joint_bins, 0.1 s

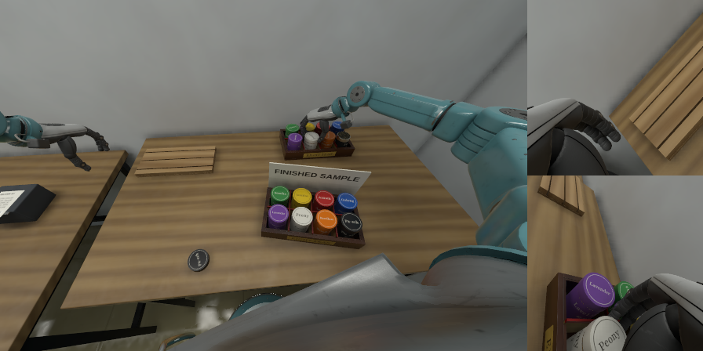R joints 78 62 -79 77 98 -46 -27, 582 -387 82, 4 -1 -100, 83 55 3, 46, tips 15 16 124, 21 77 125, 3 77 125. L joints 94 46 -90 65 91 -50 -4, 657 316 144, 0 0 -100, -92 38 0, 65, tips 15 -7 125, 22 -87 125, 4 -86 125. Torso joints 307. Base. Head -20 51. Camera 138 -26 516, 59 -22 -78, -35 -94 0

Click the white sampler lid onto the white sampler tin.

127 127 128 127 128 129 127 83 128 128 128 128 128 128 128 128 128 128 128 128 128 128 128 128 172 128 128 128 128 128 128 128 128 128 128 128 128 128 128 128
